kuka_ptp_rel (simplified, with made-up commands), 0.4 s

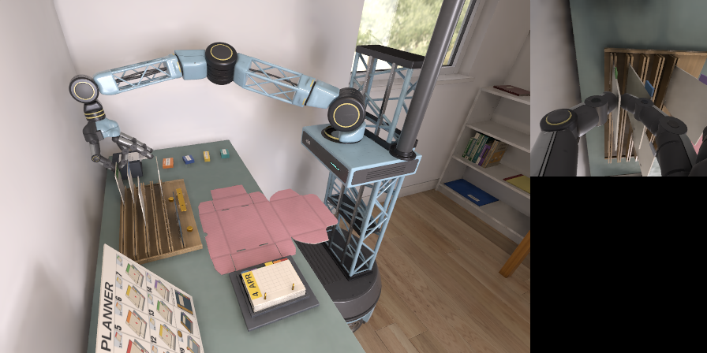R joints 35 73 63 51 -53 87 -172, 905 -175 154, -11 9 -99, -99 -2 11, 1, tips 0 -14 176, 30 125 157, 0 10 178, -30 124 157. Torso joints 504. Base. Camera 728 865 717, -31 -78 -55, -94 35 3

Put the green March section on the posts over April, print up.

PTP_REL {A1 -0.03, A2 -0.41, A3 0.07, A4 -0.16, A5 0.25, A6 0.41, A7 -0.07}
GRIP(0.0)
SET_thumb({thumb_x 0.0, thumb_y 14.5, thumb_z -8.5})
SET_index({index_x 0.0, index_y -7.5, index_z 6.6})
SET_middle({middle_x 0.0, middle_y -24.9, middle_z -15.6})
SET_ring({ring_x 0.0, ring_y -6.0, ring_z 5.0})
